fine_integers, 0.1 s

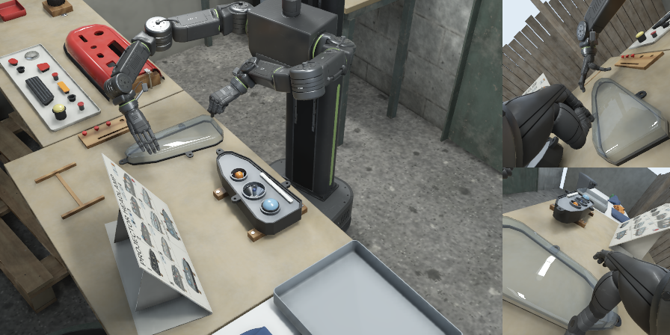R 614 -161 58, -20 7 -98, 40 92 -2, 81, tips 13 -31 89, 18 110 90, 3 111 91, -11 111 87, -26 105 69. L 425 -47 96, 34 -15 -93, -88 29 -37, 0, tips 18 -37 67, 15 -40 105, 5 -37 62, -8 -33 56, -19 -33 51. Base. Camera 1584 1088 1311, -57 -48 -67, -63 78 -3
61364,-16143,5756,-6040,-28647,-342,8060,1284,-3081,8920,1793,11036,8971,338,11096,9095,-1054,11089,8749,-2610,10545,6948,42515,-4707,9600,-16966,23630,-4909,0,1761,-3685,6744,1484,-3994,10458,512,-3660,6236,-842,-3335,5577,-1895,-3250,5061,0,0,0

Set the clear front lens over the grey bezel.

61309,-16282,5531,-5937,-28748,-296,8030,1279,-3096,8908,1779,11055,9001,296,11099,9018,-1071,11092,8810,-2620,10485,7021,41602,-7079,7754,-17054,23084,-4612,0,1758,-3695,6740,1487,-3955,10470,514,-3659,6227,-853,-3358,5638,-1893,-3251,5053,2,-7,1
